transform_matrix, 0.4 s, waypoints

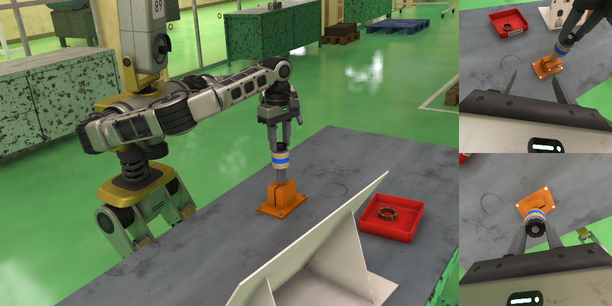R 476 49 196, 0 0 -100, -37 -93 0, 37. L 428 193 201, 56 -50 -66, -67 -74 0, 72. Base. Camera 990 -915 663, -53 74 -40, 83 55 -9
right matrix: 0.930 -0.368 0.000 0.476 -0.368 -0.930 0.000 0.049 0.000 0.000 -1.000 0.196; gripper: 0.037
left matrix: 0.490 -0.668 0.560 0.428 -0.440 -0.744 -0.503 0.193 0.752 0.000 -0.659 0.201; gripper: 0.072
base: 0.000 0.000 0.000

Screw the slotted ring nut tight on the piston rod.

right matrix: 0.291 -0.957 0.000 0.476 -0.957 -0.291 0.000 0.048 0.000 0.000 -1.000 0.196; gripper: 0.000
left matrix: 0.490 -0.668 0.560 0.428 -0.440 -0.744 -0.502 0.193 0.752 0.000 -0.659 0.201
